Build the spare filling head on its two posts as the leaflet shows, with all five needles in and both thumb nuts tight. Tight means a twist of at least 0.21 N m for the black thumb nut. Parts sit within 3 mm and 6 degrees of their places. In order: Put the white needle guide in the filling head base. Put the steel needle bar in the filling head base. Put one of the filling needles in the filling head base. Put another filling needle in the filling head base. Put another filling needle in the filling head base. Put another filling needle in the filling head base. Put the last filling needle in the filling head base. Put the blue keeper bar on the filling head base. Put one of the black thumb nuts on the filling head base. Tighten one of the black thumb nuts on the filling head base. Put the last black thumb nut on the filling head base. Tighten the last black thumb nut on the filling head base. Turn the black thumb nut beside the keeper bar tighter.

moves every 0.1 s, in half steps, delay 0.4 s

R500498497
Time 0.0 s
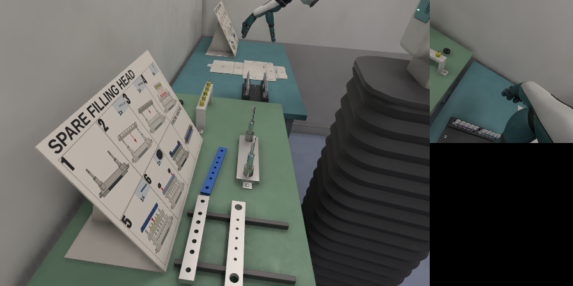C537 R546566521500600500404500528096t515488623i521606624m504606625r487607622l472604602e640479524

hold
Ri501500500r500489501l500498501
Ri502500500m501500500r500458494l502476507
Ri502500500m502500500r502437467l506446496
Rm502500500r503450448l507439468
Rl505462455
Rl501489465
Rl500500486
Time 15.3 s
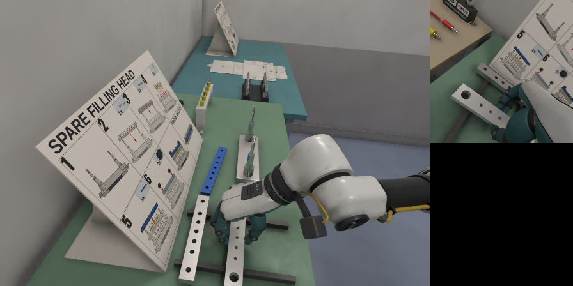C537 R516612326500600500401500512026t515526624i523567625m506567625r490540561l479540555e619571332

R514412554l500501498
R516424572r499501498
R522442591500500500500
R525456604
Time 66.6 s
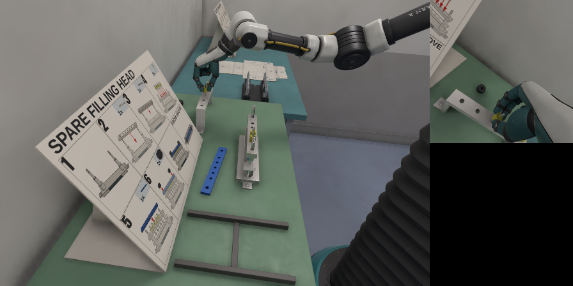C537 R496589454500600500401500512006t516536624i523559625m506555626r490540561l479539555e600550444

R544440424t499510497r500501498l500501499
R555470404t499512496l500501499
R559492393i499495498m499493497l500501499
R560502390r499501499l500501499
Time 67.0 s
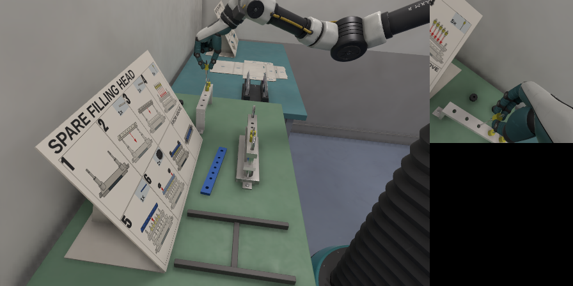C537 R498569452499600500401499512006t516536624i523558625m506555626r491540559l479539553e599546447

R560504390
R561504389m500494497r499502499l500501499
R561504392
R560502390
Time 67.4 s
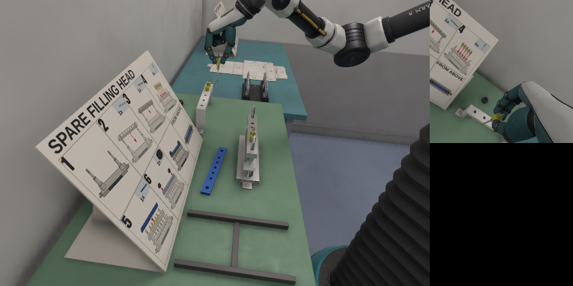C537 R508564433499600500401499512006t516536624i523558625m506555626r491541557l479540552e603554442

R557510397500500497500
R551522405
R540532430
R524538460
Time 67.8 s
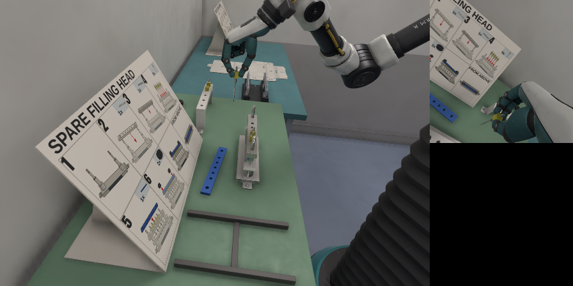C537 R520565412499600500401499512005t516536624i523558625m506555626r490542556l478542551e607565425

R510530487
hold
hold
hold
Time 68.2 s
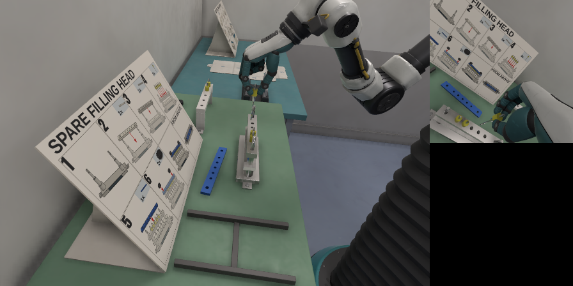C537 R529570396500600500401500512005t516536624i523558625m506555626r490542556l478542551e614572407

hold
hold
hold
R504504499503500503500
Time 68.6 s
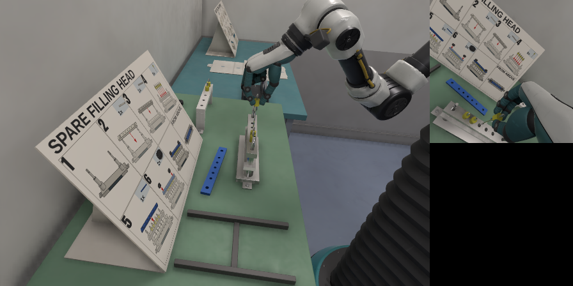C537 R529573395500600500401500512005t516536624i523558625m506555626r490542556l478542551e615572407

R507512499502500506500
R506518498502500506500
R504516499
hold
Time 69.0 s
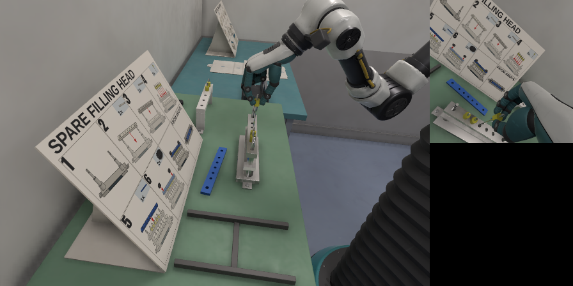C537 R529573395500600500401500512005t516536624i523558625m506555626r490542556l478542551e615573407

R502502499
hold
hold
hold
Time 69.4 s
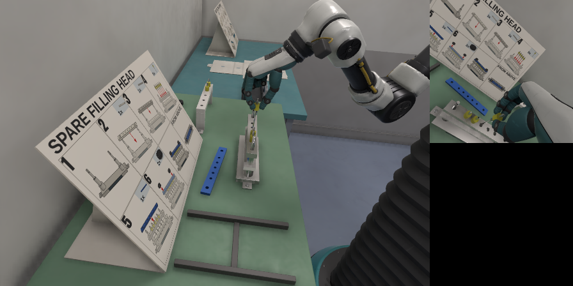C537 R530577395497600501401497512005t516536624i523558625m506555626r490542556l478542551e619575407

R504506499
R504516499502500499500
R502528499
R502532499502500499500
R502530499
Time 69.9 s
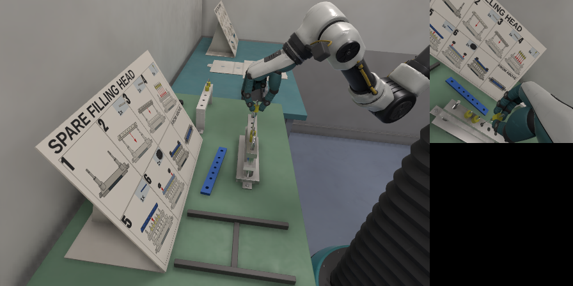C537 R530577395497600501401497512005t516536624i523558625m506555626r490542556l478542551e619575407

R503522497
R503518497
R504516499
R502508499
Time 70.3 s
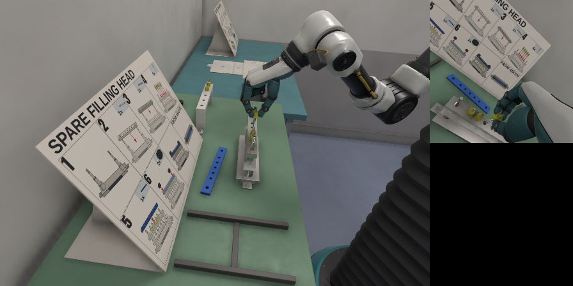C537 R530583395499600502401498512005t516536624i523558625m506555626r490542556l478542551e622576408

R502502499
hold
hold
hold
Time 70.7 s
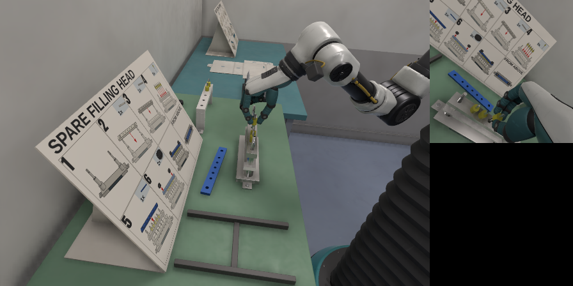C537 R530587395498600502401498512005t516536624i523558625m506555626r490542556l478542551e623577408

R502508499
R502518499
R503524500
R503520500
R502510499501500502500
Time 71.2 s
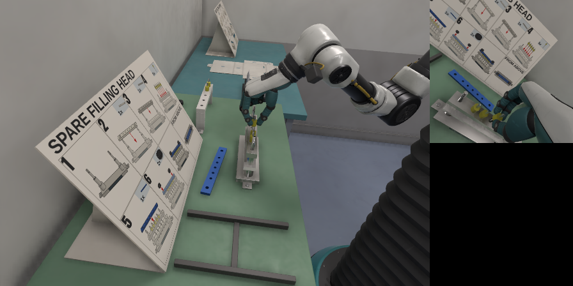C537 R530588395498600502401498512005t516536624i523558625m506555626r490542556l478542551e624577408

hold
hold
Rt498511497i500495499r500501500
hold
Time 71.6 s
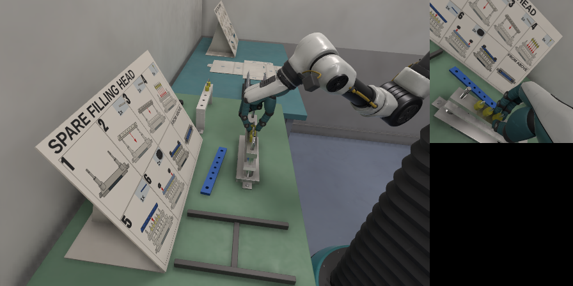C537 R530593395498600503401498512005t516536624i523558625m506555626r490542556l478542551e626578408

Rt499506498i500497499m500497498
R502498499500502500500t501500500i499500500m500499500r500499500
Rt501498500i499503500m500502500
R503496497500500500500t500496500i500505500m500504500
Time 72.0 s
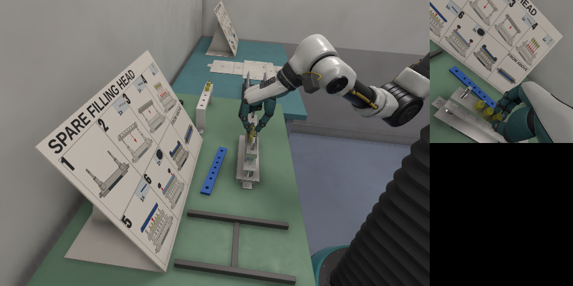C537 R530593395498600503401498512005t515536625i524558625m506555626r490543556l478542551e626578408

R503488497t500490499i500511499m500514499r500499502l500499501
R502470499i500510500l501497503
R500444500t500494500i500505501m500508500r500499506l501498505
R500418503r500499504
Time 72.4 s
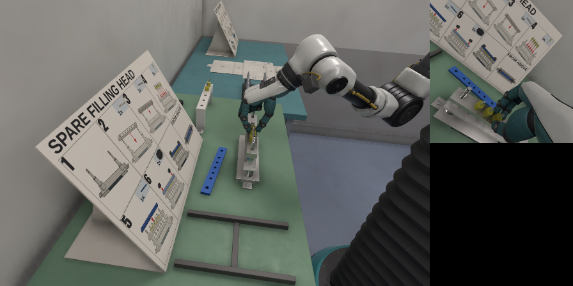C537 R530593395498600503401498513010t516533625i524561625m506557626r490542556l478542551e626578408

R494408518i500498500l500500502
R484410540m500499500r500500502l500501503
R471434566r500500502
R461466587499500498500r500500502
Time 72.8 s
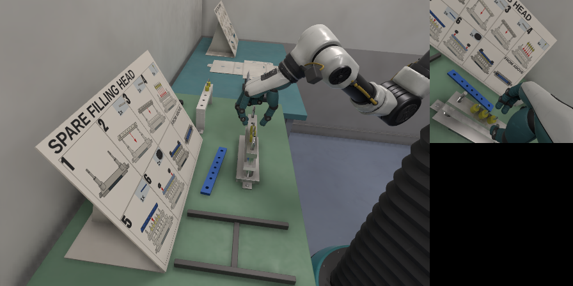C537 R530584396498600503401497513029t516525624i524569626m506569626r490541561l479539555e622576408

R457496598r500500502l500500501
R455512602r500500502
R455520602497500500500r500500502l500499501
R457522601
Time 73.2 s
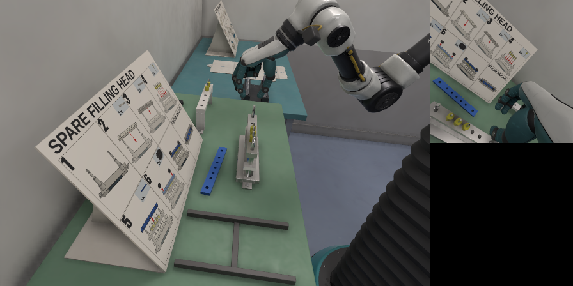C537 R524571407498600503401498513028t516525624i524568625m506568625r490540564l478540558e612569421

R455520602
R455522602
R454522604500500500500l501500500
R454524601
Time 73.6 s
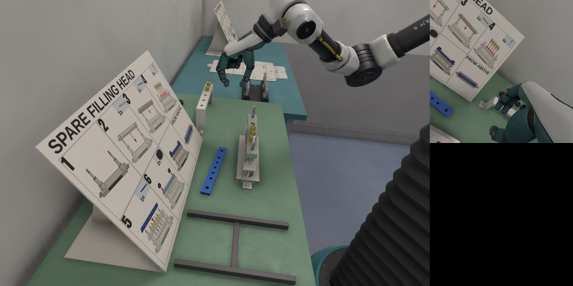C537 R514575428500600501401500513028t516525624i524568625m506568625r490540566l478539559e610560442

R456522597498500501500
R458524590
R468526571
R482530541
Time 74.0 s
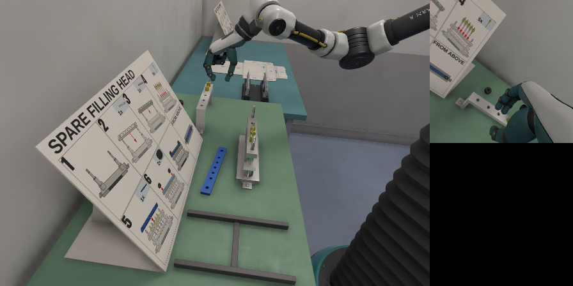C537 R505580449501600501401500513028t516525624i524568625m506568625r490540566l479539559e607552450

R494524515
R501512502
hold
hold
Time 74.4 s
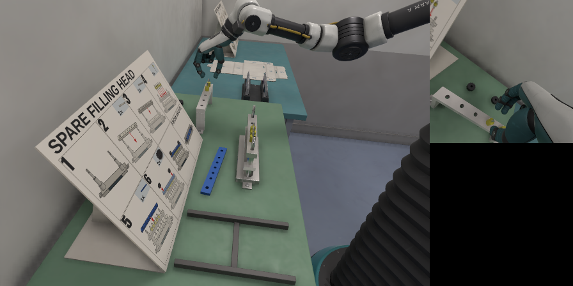C537 R498586463500600499401501513028t516525624i524568625m506568625r490540566l479539559e601547449

R503496497500500500500
hold
R500504497
R500516497
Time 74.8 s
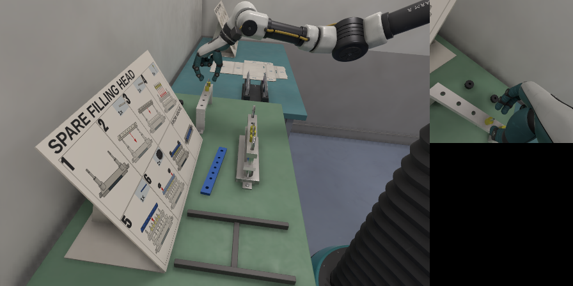C537 R498588464500600500401500513028t516525624i524568625m506568625r490540566l479539559e601547449

R502528496
R503532497
R504528499
R504520499
hold
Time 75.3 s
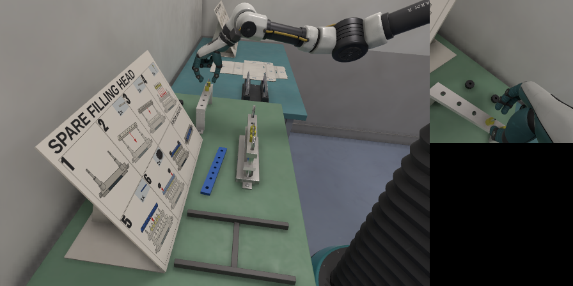C537 R497590464500600500401500513028t516525624i524568625m506568625r490540566l479539559e600548447

R503500497
hold
hold
Rt499505500i500495500m500495500
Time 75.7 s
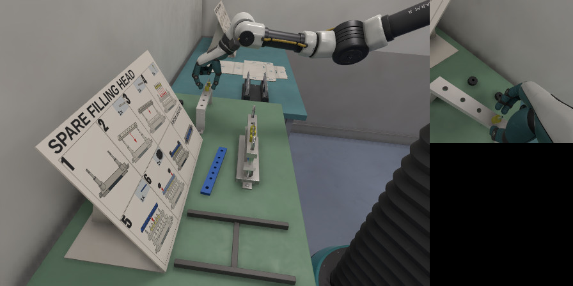C537 R497596464500600500401500513028t516525624i524568625m506568625r490540566l479539559e601549445

hold
Rt500505500i500495500m500494500
Rt500505500i500495500m500494500
Rt500504500i500495500m500494500
Rt500505500i500495500m500494500
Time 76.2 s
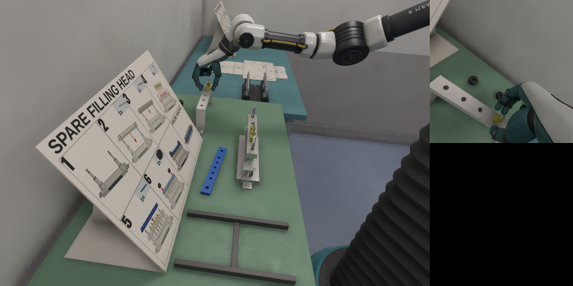C537 R497596464500600500401500513021t515528624i524564625m506564626r490540566l479539559e600549445

Rt500505500i500495500m500494500
Rt500500499i500495500m500499500
Ri500494500m500500499
Rt500506498i499498499m500496498
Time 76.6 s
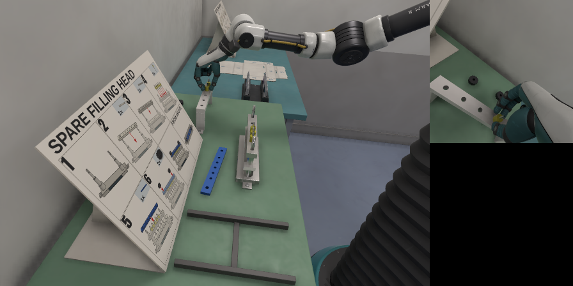C537 R497596464500600500401500513010t515533625i524558625m506558626r490540566l479539559e600549445

Rt501512498i499498499m500494498r500500498l500500498
Ri499499498r500500497
R504486499r500500497l501500497
R503468500i499496498m499494497r500500497
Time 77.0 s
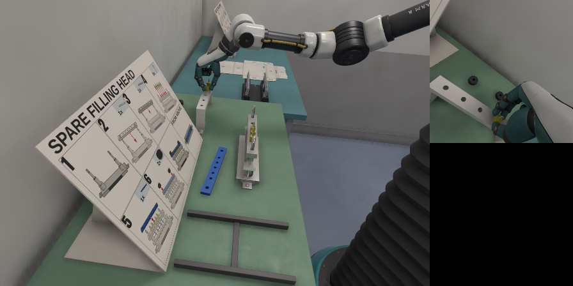C537 R497596464500600500401500513008t515532624i524554626m506556626r490540566l479539559e600549445

R502440499m499493497r500500497l501501498
R503412497i499496499r500500497l500500498
R505394496
R506386495r500500497l500500498
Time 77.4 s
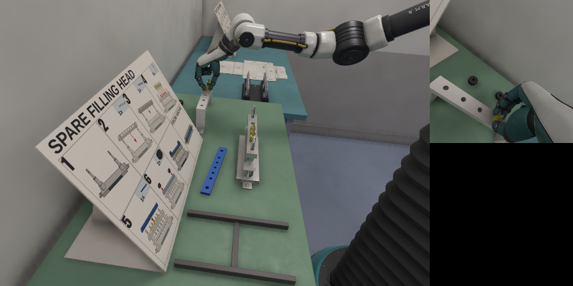C537 R497594464500600500401500513006t515535625i524556625m507557626r490540563l479539556e601549446

R515396474
R530416446
R544450419t500510497r500501498l500501499
R554478400t500511497l500501499
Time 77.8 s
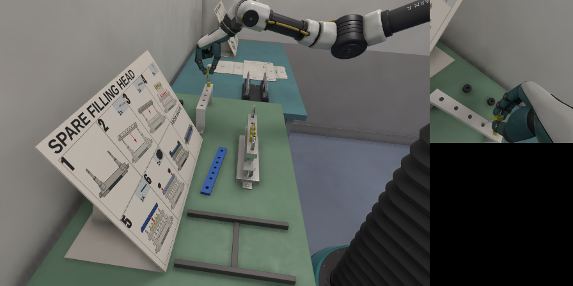C537 R497576463500600500401500513006t515535625i524556625m506556626r490540560l479539554e600544451

R558500392t500512496i499495498m500492496l500501499
R560508388t501513496r499501499l500501499
R558510389499498498500
R558510386r499502499l500501499
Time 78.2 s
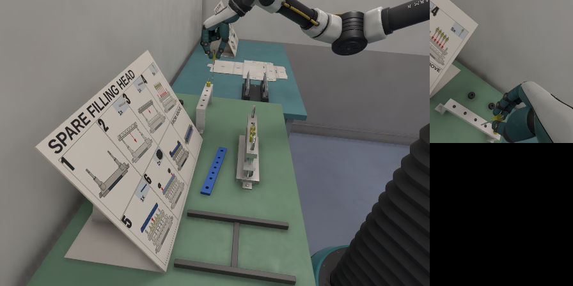C537 R504564450499600500401499513006t515535625i524556625m506556626r490541557l479540552e604546453

R555510389t500512496
R557510387
R557510390
R553510398
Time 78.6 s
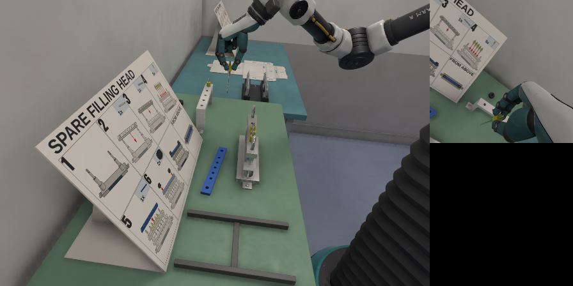C537 R516566428499600500401499512006t515535625i524555625m507556626r490542556l478542551e608557446

R541516421
R527524451
R513524478i499496499
R505512493t500509497i499497499m499494497
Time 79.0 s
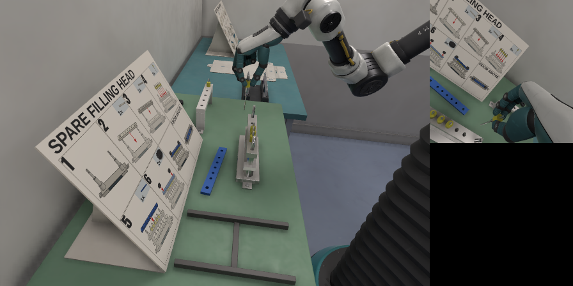C537 R527569407500600500401500512006t515535625i524555625m507556626r490543556l478542551e612569424

hold
hold
hold
R503502495501500502500
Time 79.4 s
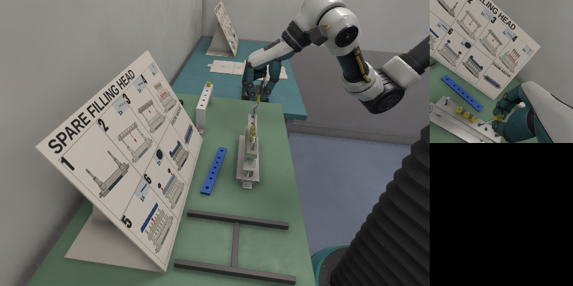C537 R530573401500600500401500512006t515535625i524555625m507556626r490543556l478542551e616573416

R502508493504500502500
R501514494
R500514497
R502510499
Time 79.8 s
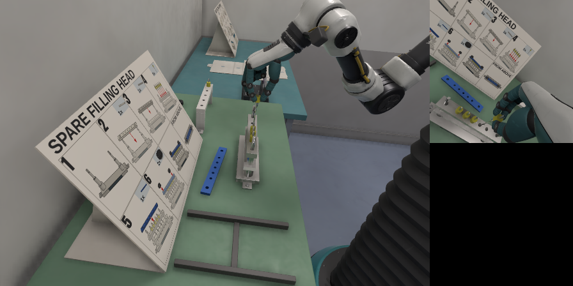C537 R530573400500600500401500512006t515535625i524555625m506556626r490543556l478542551e616573415

hold
hold
hold
R503506500
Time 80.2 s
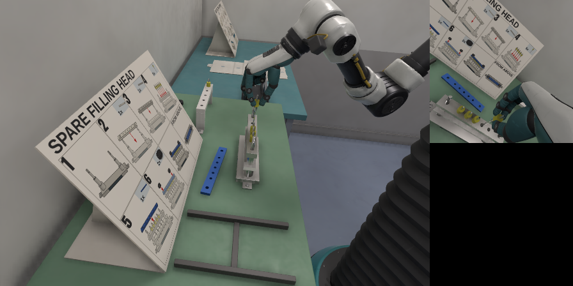C537 R530576400500600502401499512006t515535625i524555625m506556626r490543556l478542551e618574414

R503518500
R503530500
R502532499498500501500
R502530499
R502522499
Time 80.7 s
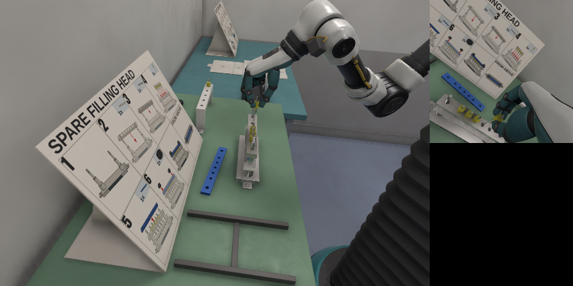C537 R530579400500600502401499512006t515535625i524555625m506556626r490543556l478542551e619574414

R503518497
R503518497
R502510499
Rt499509497
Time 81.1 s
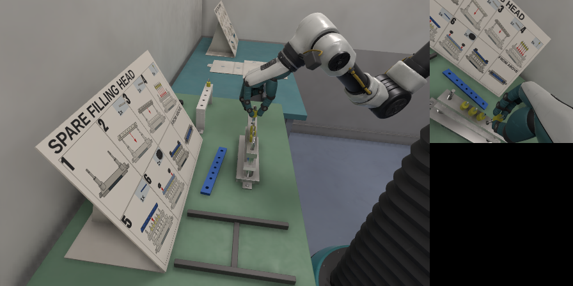C537 R530585400499600501401499512006t515535625i524555625m506556626r490543556l478542551e622576415

hold
hold
R502508499
R502520499
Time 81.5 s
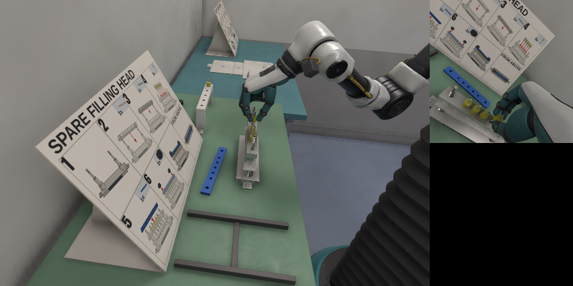C537 R530588400499600501401499512006t515535624i524555625m506556626r490543556l478542551e623576415

R503524497
R504520499
R502510499
R502502499
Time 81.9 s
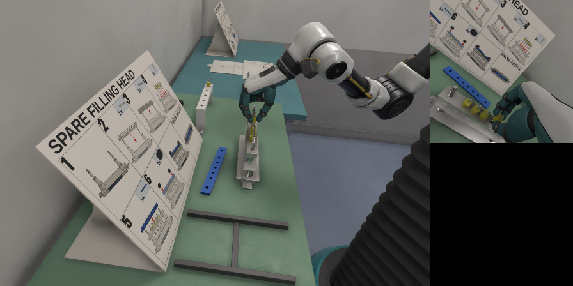C537 R530590400499600501401499512006t515535624i523555625m506556626r490543556l478542551e624577415

hold
hold
Rt500505499i500499500m500497499
R502498499500502500500t500499500i500499500m500499500
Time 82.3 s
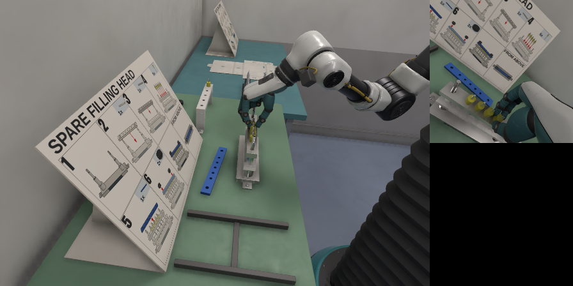C537 R530593400499600501401499512006t515535624i523555625m506556626r490543556l478542551e625577416

Rt500498500i500502500m500502500
R502494499500500500500t500496500i500504500m500504500
R502478499t500490499i501513500m500513499r500499502l500499501
R502456499t500491500i500512500m500512499r501497503l501498505
R498426504t500496500i500508500m500508500r500498506l500499503
R496410517m500502500r500499504l501499505
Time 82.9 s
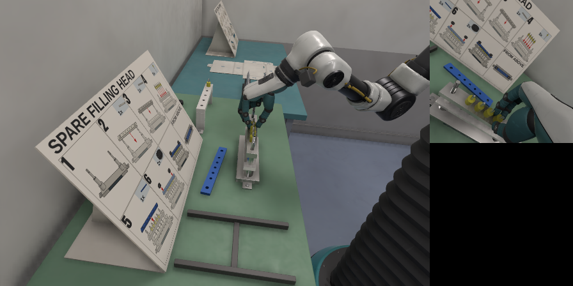C537 R530593400499600501401499513009t515532625i524556625m506557626r490543556l478542551e625577415

R482416547m500499500l501499504
R469442575r500500502
R458470600r500500502l500499502
R456488610r500500502l500500502
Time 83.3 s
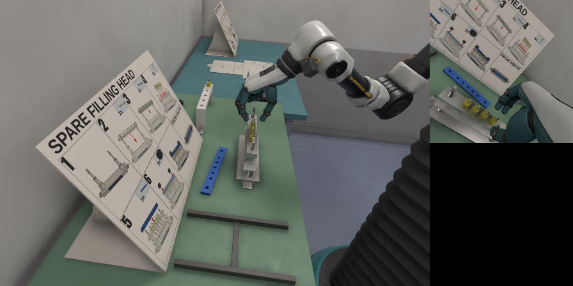C537 R530583401499600501401499512030t515524624i524568625m506569625r490540560l478540554e620574417

R456498612r500500502
R456500610r500500502
R456498607500500500500r500500502
R455498608
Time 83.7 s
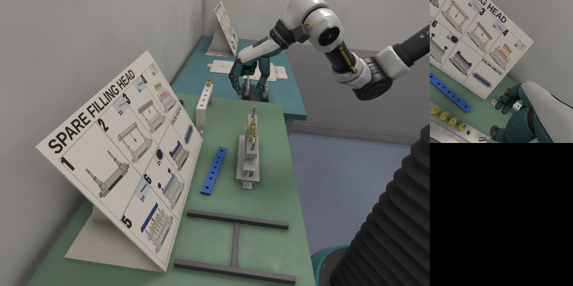C537 R523573417499600501401499512028t515525624i524568625m506568625r490540563l478539559e613564439

R455498611
R455500611
R455504611
R457512604
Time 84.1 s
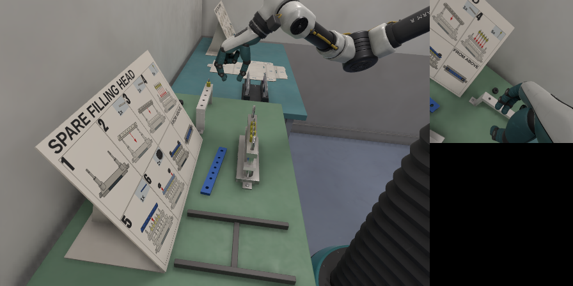C537 R513574439500600501401500512028t515525624i524568625m506568625r490540566l478539560e611552455

R465534586
R476554562
R487558534500500500500
R496548511
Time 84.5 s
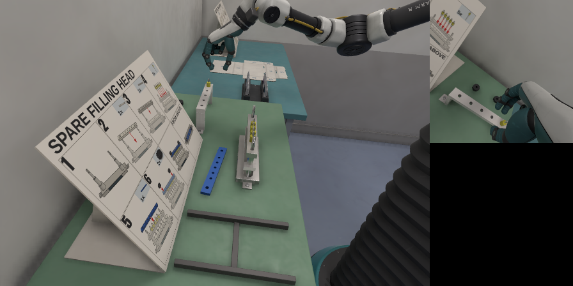C537 R503575462500600500401500512028t515525624i524568625m506568625r490540566l478539560e605544457

R502526499501500502500
hold
hold
hold
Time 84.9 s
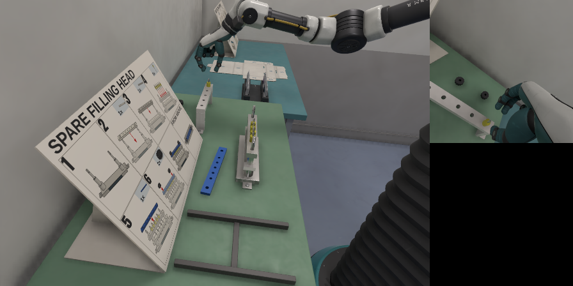C537 R498585473501600499401501512028t515525624i524568625m506568625r490540566l478539560e601543452

hold
R503506497
R503518497
R503528497
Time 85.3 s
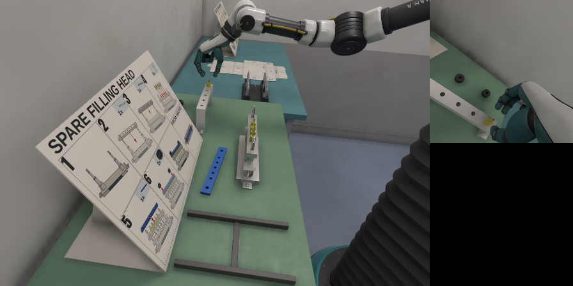C537 R498588473500600500401500512028t515525624i524568625m506568625r490540566l478539560e601544452

R503532497
R503528497
R503520497
R503508497
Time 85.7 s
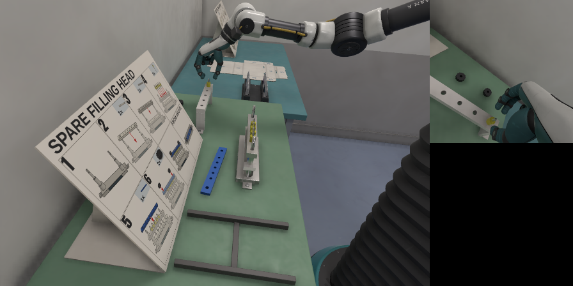C537 R498591473500600500401500512028t515525624i524568625m506568625r490540566l478539560e601545451

hold
hold
hold
hold
